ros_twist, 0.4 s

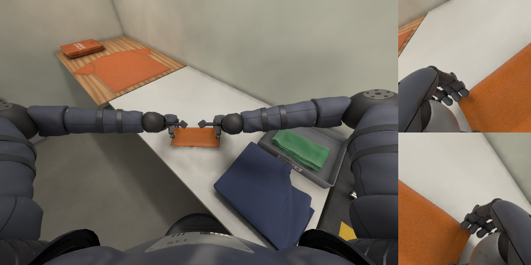R 538 -86 50, 6 5 -100, 100 3 6, 53, tips 15 13 125, 21 81 126, 4 81 125, -13 82 122, -28 83 109. L 543 120 49, 6 -6 -100, -99 12 -6, 53, tips 15 -13 124, 21 -81 126, 4 -81 125, -13 -81 122, -27 -84 109. Base. Head 0 52. Camera 126 0 565, 62 0 -78, 0 -100 0

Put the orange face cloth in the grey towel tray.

right_twist: {linear: {x: 0.080, y: 0.000, z: -0.026}, angular: {x: -0.02, y: 0.25, z: 0.00}}
right_gripper: {position: 0.052}
right_thumb: {thumb_x: -0.002, thumb_y: 0.000, thumb_z: 0.002}
right_index: {index_x: 0.000, index_y: 0.000, index_z: 0.000}
right_middle: {middle_x: 0.000, middle_y: 0.000, middle_z: 0.000}
right_ring: {ring_x: 0.000, ring_y: -0.004, ring_z: 0.000}
right_little: {little_x: 0.000, little_y: -0.004, little_z: 0.000}
left_twist: {linear: {x: 0.077, y: -0.001, z: -0.026}, angular: {x: 0.02, y: 0.23, z: 0.00}}
left_gripper: {position: 0.051}
left_thumb: {thumb_x: 0.001, thumb_y: -0.003, thumb_z: 0.000}
left_index: {index_x: 0.000, index_y: 0.002, index_z: 0.000}
left_middle: {middle_x: 0.000, middle_y: 0.000, middle_z: 0.000}
left_ring: {ring_x: 0.000, ring_y: 0.000, ring_z: 0.000}
left_little: {little_x: 0.002, little_y: 0.003, little_z: 0.000}
cmd_vel: {linear: {x: 0.000, y: 0.000}, angular: {z: 0.000}}
head: {pan: 0.00, tilt: 0.00}
